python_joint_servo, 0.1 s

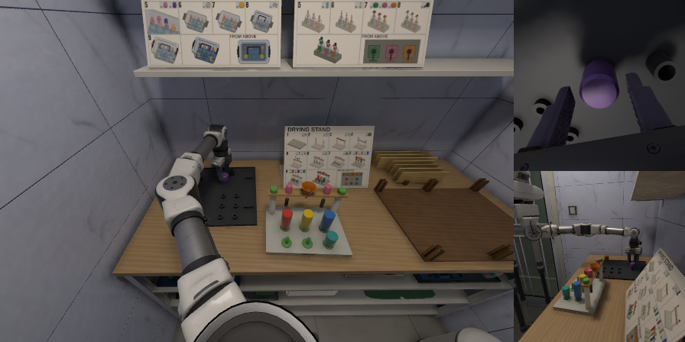R joints -37 89 93 48 89 87 99, 908 155 66, 0 0 -100, 94 -34 0, 52. Torso joints 634. Base. Camera 255 -1 635, 76 -1 -65, -1 -100 0
arm.servo_j([-0.645, 1.554, 1.626, 0.838, 1.551, 1.520, 1.728])
arm.gripper.move(0.052)
torso.move(0.634)
base.move(0.000, 0.000, 0.000)

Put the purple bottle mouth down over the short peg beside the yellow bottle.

arm.servo_j([-0.641, 1.532, 1.635, 0.829, 1.560, 1.496, 1.732])
